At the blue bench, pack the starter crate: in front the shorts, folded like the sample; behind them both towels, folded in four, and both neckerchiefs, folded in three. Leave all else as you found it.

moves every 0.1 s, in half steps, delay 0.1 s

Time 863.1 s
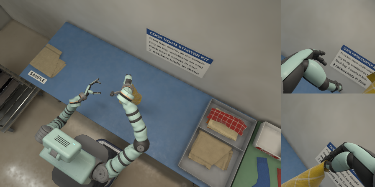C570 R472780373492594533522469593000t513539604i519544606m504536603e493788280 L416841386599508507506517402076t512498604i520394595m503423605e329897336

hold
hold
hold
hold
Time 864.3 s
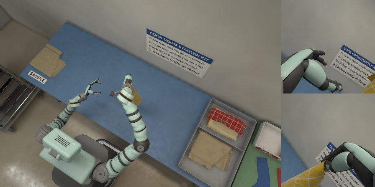C570 R472780373492594533522469593000t513539604i519544606m504536603e493788280 L416841386599508507506517402076t512498604i520394595m503423605e329897336

hold
hold
hold
hold
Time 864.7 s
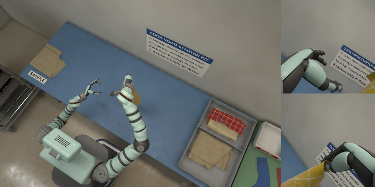C570 R472780373492594533522469593000t513539604i519544606m504536603e493788280 L416841386599508507506517402076t512498604i520394595m503423605e329897336

hold
hold
hold
hold
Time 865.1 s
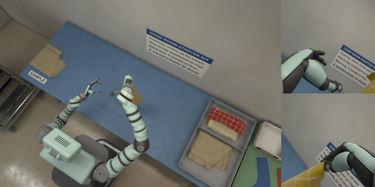C570 R472780373492594533522469593000t513539604i519544606m504536603e493788280 L416841386599508507506517402076t512498604i520394595m503423605e329897336

hold
hold
hold
hold
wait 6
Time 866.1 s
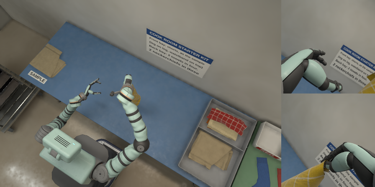C570 R472780373492594533522469593000t513539604i519544606m504536603e493788280 L416841386599508507506517402076t512498604i520394595m503423605e329897336

hold
hold
hold
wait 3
R498496498499500496500 Lt500494500i497521510m500505500
